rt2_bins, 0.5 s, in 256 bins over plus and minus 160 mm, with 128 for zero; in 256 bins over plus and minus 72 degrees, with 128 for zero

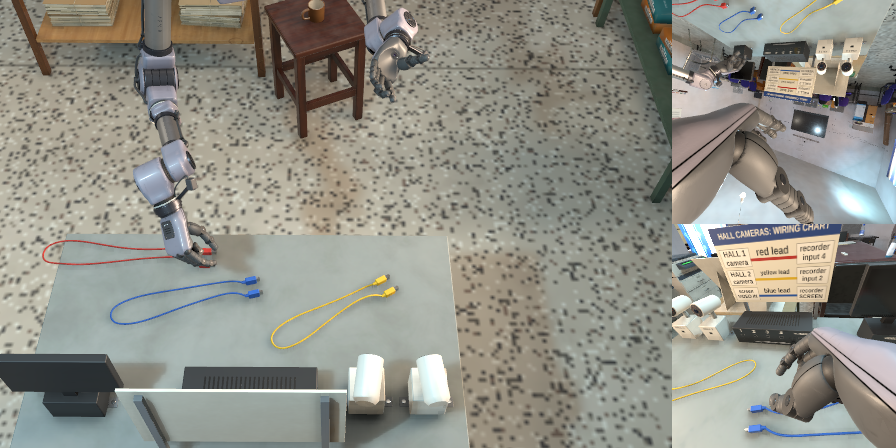R 495 -257 187, 13 60 -79, 91 -38 -15, 14, tips 15 26 124, 22 67 126, 5 43 74, -11 40 66, -27 38 59. L 336 253 469, 86 10 50, -36 81 46, 96, tips 15 12 123, 26 -105 124, 5 -106 125, -16 -106 122, -40 -102 103. Base. Camera 1475 -245 1605, -56 17 -81, 27 96 1

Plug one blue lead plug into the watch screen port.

0 128 128 128 128 128 128 218 128 128 128 128 128 128 128 128 128 128 128 128 128 128 128 128 128 128 128 128 128 0 128 128 128 128 128 128 128 128 128 128 128 128 128 128 128 124 148 134
